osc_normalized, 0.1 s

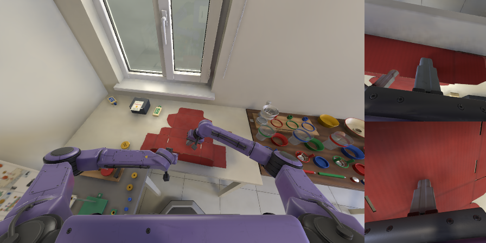R 508 -39 16, 8 41 -91, 15 90 41, 0. L 402 62 60, 45 -8 -89, 19 98 1, 0. Base. Head 0 52. Camera 123 0 725, 62 0 -78, 0 -100 0

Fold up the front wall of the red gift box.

[0.000, 0.000, 0.000, 0.000, 0.000, 0.000, 1.00, 0.043, -0.008, -0.036, -0.001, 0.011, -0.001, 1.00, 0.000, 0.000, 0.000, 0.000, 0.000]
